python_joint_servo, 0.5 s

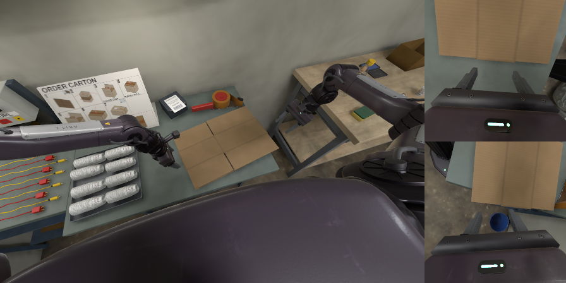R joints 43 73 -55 66 -77 17 -33, 432 -479 109, 5 41 -91, 92 33 20, 60. L joints 88 29 -123 99 -41 -4 76, 440 61 66, 4 -25 -97, -99 -16 0, 80. Torso joints 871. Base. Head -17 60. Camera 119 -23 715, 47 -15 -87, -30 -95 0
right.servo_j([0.749, 1.268, -0.964, 1.155, -1.338, 0.298, -0.584])
right.gripper.move(0.060)
left.servo_j([1.536, 0.510, -2.154, 1.729, -0.722, -0.062, 1.324])
left.gripper.move(0.080)
torso.move(0.871)
base.move(0.000, 0.000, 0.000)
head.move(-0.302, 1.049)

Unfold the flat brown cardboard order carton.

right.servo_j([0.951, 1.083, -1.186, 0.986, -1.345, 0.271, -1.200])
left.servo_j([1.537, 0.510, -2.154, 1.731, -0.723, -0.063, 1.325])
